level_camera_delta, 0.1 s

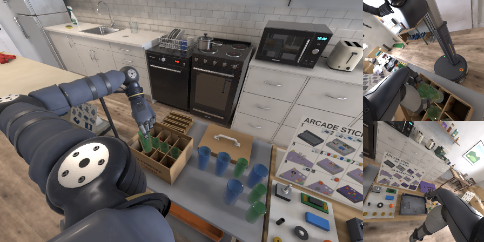R 452 205 -26, 0 100 0, 81 0 58, 96, tips 15 -12 123, 21 106 124, 4 106 125, -13 107 122, -28 104 102. L -153 449 428, 0 100 -1, -51 1 86, 24, tips 15 -20 124, 15 -73 125, 6 -45 63, -10 -42 56, -22 -41 51. Base. Head 54 42. Camera 1475, 0 67 74, 100 0 0

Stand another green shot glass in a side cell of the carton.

R500500500 L499526500500500500484t501485497i502514497m500501501r500500500l500500500 B500500500 E500500
